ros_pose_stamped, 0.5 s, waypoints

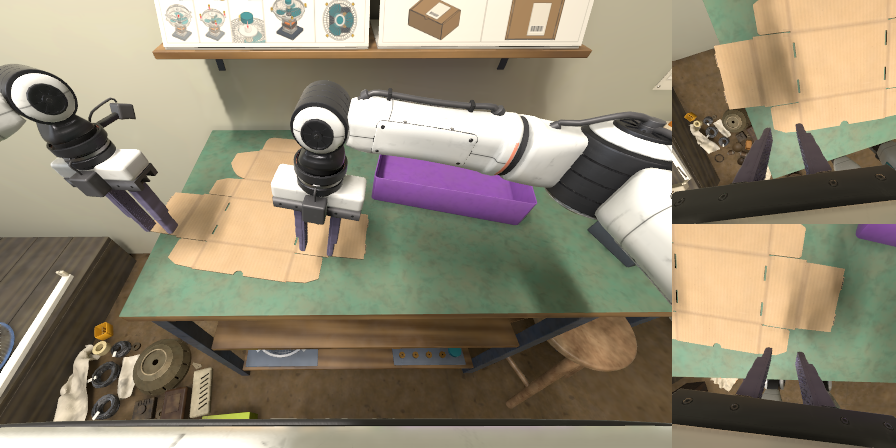R 423 35 100, 1 8 -100, -16 -98 -8, 40. L 473 355 99, -1 -7 -100, -15 -99 7, 40. Base. Head 0 52. Camera 145 0 514, 62 0 -78, 0 -100 0
right_pose: {position: {x: 0.4226, y: 0.0350, z: 0.1000}, orientation: {x: -0.996, y: 0.079, z: -0.003, w: 0.041}}
right_gripper: {position: 0.0404}
left_pose: {position: {x: 0.4729, y: 0.3550, z: 0.0990}, orientation: {x: 0.996, y: -0.076, z: -0.004, w: 0.037}}
left_gripper: {position: 0.0404}
base: {forward: 0.0000, left: 0.0000, turn_left: 0.000}
head: {pan: -0.001, tilt: 0.902}

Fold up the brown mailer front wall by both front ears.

right_pose: {position: {x: 0.4214, y: 0.0436, z: 0.0390}, orientation: {x: -0.996, y: 0.078, z: -0.003, w: 0.041}}
left_pose: {position: {x: 0.4710, y: 0.3633, z: 0.0377}, orientation: {x: 0.996, y: -0.076, z: -0.004, w: 0.037}}
